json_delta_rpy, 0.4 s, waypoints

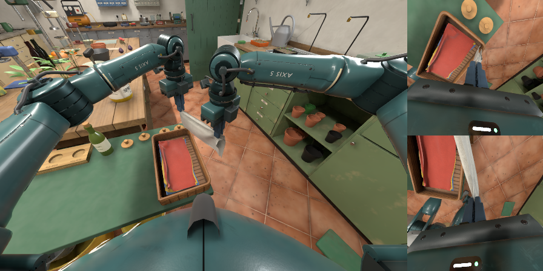R 427 -49 991, 2 -1 -100, 70 -71 2, 3. L 574 91 991, 1 -2 -100, 69 -72 2, 2. Base. Head 0 45. Camera 111 0 1296, 71 0 -71, 0 -100 0

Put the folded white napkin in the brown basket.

{"right": {"position": {"x": -35.1, "y": -1.7, "z": -14.9}, "rotation": {"roll": -1.6, "pitch": -1.1, "yaw": -22.2}, "grip": 0.05}, "left": {"position": {"x": 8.4, "y": -69.5, "z": -15.3}, "rotation": {"roll": -1.4, "pitch": -2.0, "yaw": -22.4}, "grip": 0.00}, "base": {"forward": 0.0, "left": -0.1, "turn_left": 0.0}, "head": {"pan": 0.1, "tilt": -0.1}}
